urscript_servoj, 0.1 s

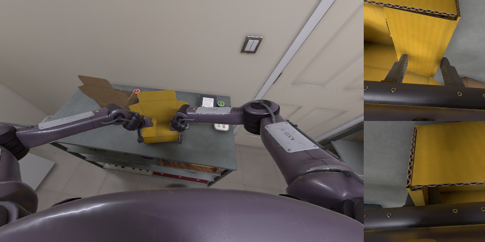R joints 70 9 -107 72 -50 -37 142, 553 7 22, 46 0 -89, -7 100 -4, 11. L joints 67 54 -94 103 -44 -35 130, 536 209 84, 48 -4 -88, -9 99 -9, 57. Torso joints 857. Base. Head -1 55. Camera 127 0 708, 57 -1 -82, -1 -100 0
servoj([1.2263, 0.1524, -1.8673, 1.2569, -0.8775, -0.6396, 2.4833]) # right
rq_move(229) # right
servoj([1.1629, 0.9428, -1.6398, 1.7945, -0.7619, -0.6184, 2.2739]) # left
rq_move(122) # left
set_torso([0.857])
set_base([0.000, 0.000, 0.0000])
set_head([-0.0146, 0.9584])

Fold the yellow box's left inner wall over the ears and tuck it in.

servoj([1.2206, 0.1404, -1.8793, 1.2485, -0.8675, -0.6591, 2.4833]) # right
rq_move(235) # right
servoj([1.1418, 0.8862, -1.6593, 1.7347, -0.7744, -0.6610, 2.2613]) # left
set_base([0.000, 0.000, -0.0001])
set_head([-0.0129, 0.9587])
